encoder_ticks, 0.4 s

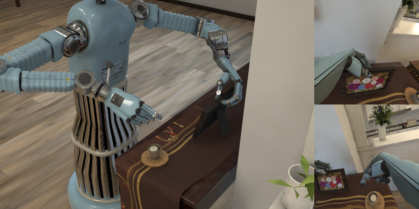R joints 0 90 -2 138 34 -29 113, 489 -190 195, 13 76 -64, 98 -18 0, 13, tips 17 63 127, 16 116 128, 7 69 82, -9 63 72, -20 61 62. L joints 56 60 -38 108 67 -57 77, 598 72 162, -23 -69 -69, -96 2 29, 10, tips 16 -74 126, 26 -101 127, 6 -101 127, -11 -100 122, -28 -99 106. Torso joints 315. Camera 1172 -971 875, -55 65 -53, 77 64 -2
2048,3071,2028,3617,2438,1712,3334,13,17,63,127,16,116,128,7,69,82,-9,63,72,-20,61,62,2681,2730,1620,3272,2809,1401,2926,10,16,-74,126,26,-101,127,6,-101,127,-11,-100,122,-28,-99,106,315

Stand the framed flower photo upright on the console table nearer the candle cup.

2047,3070,2028,3617,2438,1714,3333,14,17,62,127,16,116,128,7,69,82,-9,62,71,-20,61,62,2763,2594,1569,3199,2708,1363,2995,0,18,-90,119,24,-90,125,6,-95,125,-11,-98,122,-28,-98,106,315
